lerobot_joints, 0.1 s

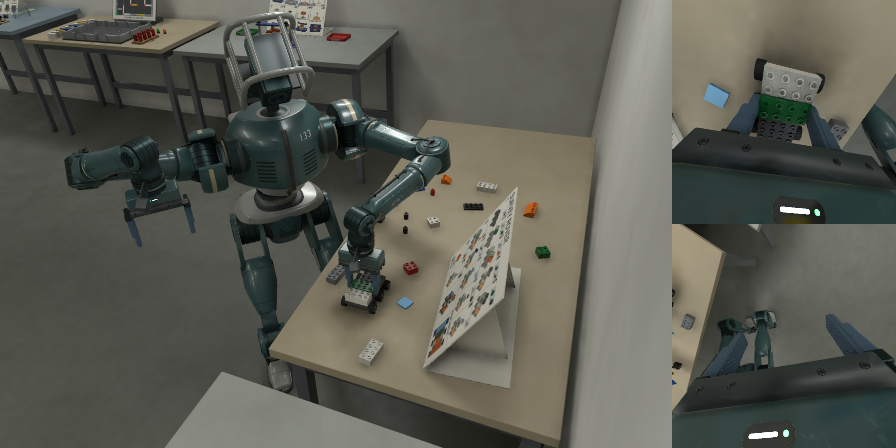R joints 140 69 -109 104 -66 112 -143, 369 -361 306, 0 0 -100, 0 -100 0, 110. L joints 93 26 -101 96 92 -80 23, 461 81 52, 0 0 -100, -72 -69 0, 63. Torso joints 306. Base. Camera 1444 -289 996, -78 25 -58, 35 93 -7
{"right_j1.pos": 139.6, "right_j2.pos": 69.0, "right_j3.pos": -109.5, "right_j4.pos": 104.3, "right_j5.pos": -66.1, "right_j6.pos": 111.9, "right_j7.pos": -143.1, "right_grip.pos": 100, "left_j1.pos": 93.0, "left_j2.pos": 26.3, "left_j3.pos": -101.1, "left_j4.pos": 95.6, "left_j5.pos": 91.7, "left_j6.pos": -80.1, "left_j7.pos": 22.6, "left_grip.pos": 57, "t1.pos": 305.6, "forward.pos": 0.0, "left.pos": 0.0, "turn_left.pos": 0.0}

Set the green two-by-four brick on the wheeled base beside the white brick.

{"right_j1.pos": 139.6, "right_j2.pos": 69.0, "right_j3.pos": -109.5, "right_j4.pos": 104.2, "right_j5.pos": -66.1, "right_j6.pos": 111.9, "right_j7.pos": -143.1, "right_grip.pos": 100, "left_j1.pos": 92.7, "left_j2.pos": 26.3, "left_j3.pos": -101.2, "left_j4.pos": 95.5, "left_j5.pos": 91.5, "left_j6.pos": -79.9, "left_j7.pos": 22.5, "left_grip.pos": 48, "t1.pos": 305.5, "forward.pos": 0.0, "left.pos": 0.0, "turn_left.pos": 0.0}
